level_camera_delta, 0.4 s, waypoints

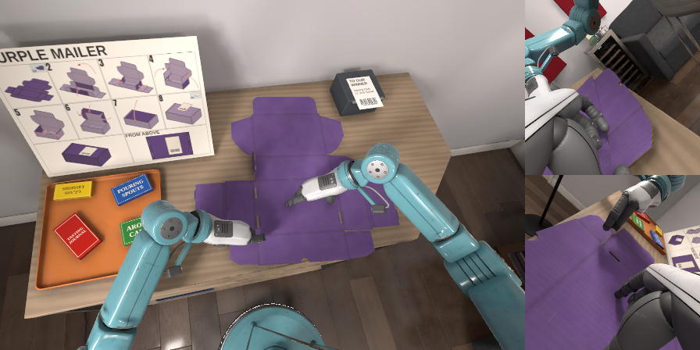R 181 681 234, -1 100 0, -100 -1 -8, 71, tips 15 -12 123, 15 103 124, 6 44 74. L 6 682 128, 20 98 2, -98 21 -7, 31, tips 16 -15 108, 16 -78 107, 6 -43 74. Base. Camera 694, 8 91 41, 100 -8 0

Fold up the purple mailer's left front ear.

R502513500499500499485t500519504i500487503m500500500 L515470500500499500498t500498499i500500500m500500500 B500500500
